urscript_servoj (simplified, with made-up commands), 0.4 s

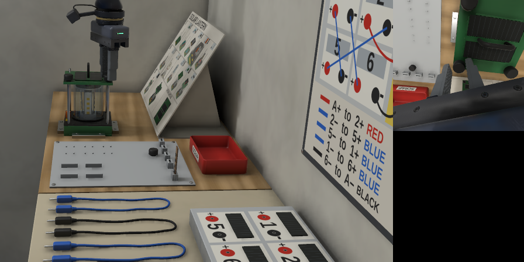R joints 3 32 93 0 55 153, 487 -25 956, 0 0 -100, -40 92 0, 27. Torso joints 520. Base. Camera 425 -1413 1283, 19 93 -31, 98 -18 7
servoj([0.0588, 0.5668, 1.6219, 0.0010, 0.9514, 2.6674])
rq_move(192)
set_torso([0.520])
set_base([0.000, 0.000, 0.0000])

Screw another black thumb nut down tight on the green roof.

servoj([0.0567, 0.5680, 1.6178, -0.0003, 0.9559, 1.7377])
